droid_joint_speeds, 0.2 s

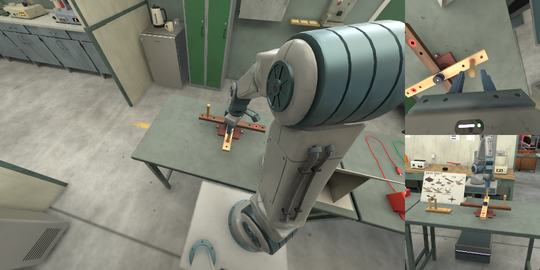R joints -45 14 -27 123 9 45 124, 427 140 195, 0 0 -100, -93 37 0, 38. Torso joints 587. Base. Camera -7 169 728, 55 15 -82, 27 -96 0

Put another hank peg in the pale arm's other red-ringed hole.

[0.12, -0.19, -0.09, -0.17, -0.14, 0.33, -0.15, 0.65, 0.000, 0.000, 0.000, 0.00]
